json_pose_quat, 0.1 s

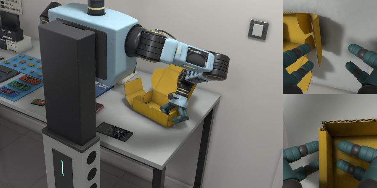R 312 -215 21, -55 1 -83, 14 99 -8, 23, tips 19 -20 109, 19 19 108, -19 19 108, -19 -20 109. L 396 105 136, -4 -34 -94, 13 93 -34, 60, tips 19 38 120, 19 -38 120, -19 -38 120, -19 38 120. Base. Camera -972 -872 986, 73 47 -50, 56 -83 5
{"right": {"position": [0.312, -0.215, 0.021], "rotation": [0.287, -0.081, -0.954, 0.019], "gripper": 0.023, "thumb": [0.019, -0.020, 0.109], "index": [0.019, 0.019, 0.108], "middle": [-0.019, 0.019, 0.108], "ring": [-0.019, -0.020, 0.109]}, "left": {"position": [0.396, 0.105, 0.136], "rotation": [0.009, -0.070, -0.983, 0.172], "gripper": 0.060, "thumb": [0.019, 0.038, 0.120], "index": [0.019, -0.038, 0.120], "middle": [-0.019, -0.038, 0.120], "ring": [-0.019, 0.038, 0.120]}, "base": [0.000, 0.000, 0.000]}

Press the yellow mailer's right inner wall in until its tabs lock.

{"right": {"position": [0.305, -0.213, 0.021], "rotation": [0.359, -0.086, -0.929, 0.025], "gripper": 0.024, "index": [0.019, 0.020, 0.109], "middle": [-0.019, 0.019, 0.109]}, "left": {"position": [0.396, 0.105, 0.135], "gripper": 0.059, "index": [0.019, -0.039, 0.119], "middle": [-0.019, -0.039, 0.120]}}
